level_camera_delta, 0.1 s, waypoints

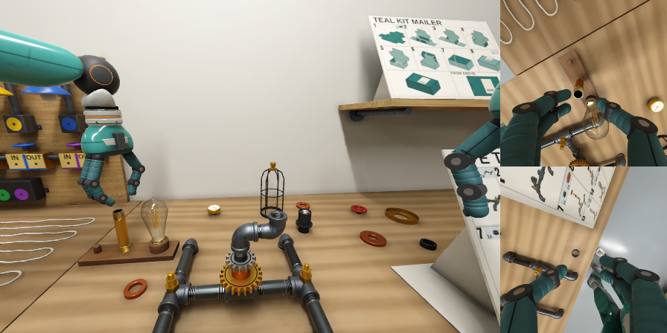R 261 91 158, 0 100 0, 46 0 -89, 47, tips 0 -32 145, 12 31 147, -12 31 146. L -288 161 386, 0 100 1, 42 -1 91, 36, tips 0 27 146, 12 -26 147, -12 -26 147. Base. Head 14 15. Camera 314, 0 25 97, 100 0 0

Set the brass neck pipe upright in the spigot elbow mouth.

R500500500500500500499t500500499i500500500m500501500 L498514493500499500501t500500500i500500500m500500500 B500500500
